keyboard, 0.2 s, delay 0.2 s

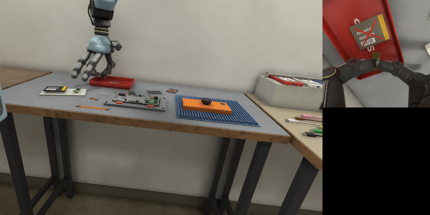R -254 218 863, -1 100 -4, -47 -4 -88, 8, tips 0 -17 158, 30 119 161, 0 14 160, -30 119 161. Camera 254, 4 37 93, 100 -10 0

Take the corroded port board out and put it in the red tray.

> f9 x2
